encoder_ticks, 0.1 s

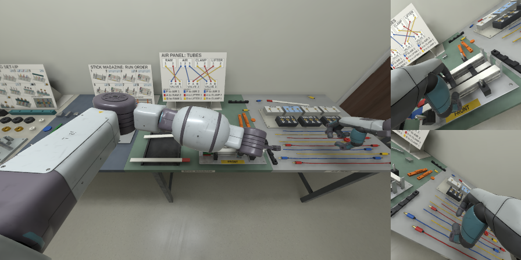R joints 104 101 -93 113 77 -43 17, 548 -614 973, -1 0 -100, 100 0 -1, 11, tips 24 36 134, 26 80 136, 9 54 93. L joints 99 9 -100 111 37 -92 106, 564 -206 876, -1 -2 -100, -100 0 1, 6, tips 24 -39 133, 27 -73 136, 9 -56 78. Torso joints 477. Base. Head 0 48. Camera 197 0 1437, 67 0 -74, 0 -100 0
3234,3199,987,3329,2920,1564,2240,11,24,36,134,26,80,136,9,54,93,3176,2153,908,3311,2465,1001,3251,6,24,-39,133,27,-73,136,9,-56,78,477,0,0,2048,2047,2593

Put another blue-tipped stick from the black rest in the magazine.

3232,3183,990,3323,2912,1561,2253,13,24,34,134,26,82,136,9,55,93,3176,2153,908,3310,2465,1002,3250,0,24,-42,132,28,-69,134,9,-56,78,477,0,0,2048,2048,2592
